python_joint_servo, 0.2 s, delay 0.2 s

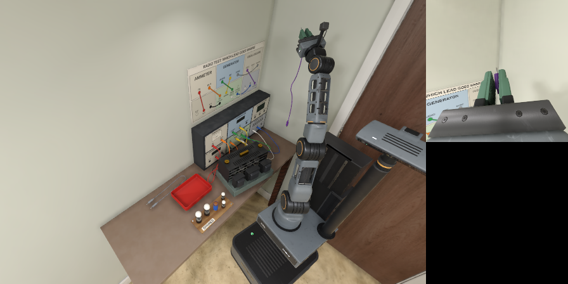R joints 125 7 30 21 34 154, -151 -365 771, -36 -87 34, -87 45 21, 10. Torso joints 365. Base. Camera 715 241 1039, -40 -61 -68, -84 54 1
arm.servo_j([2.184, 0.117, 0.528, 0.366, 0.599, 2.687])
arm.gripper.move(0.010)
torso.move(0.365)
base.move(0.000, 0.000, 0.000)

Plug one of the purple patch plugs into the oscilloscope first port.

arm.servo_j([2.179, 0.114, 0.532, 0.359, 0.597, 2.691])
arm.gripper.move(0.000)
base.move(-0.060, 0.000, -0.016)
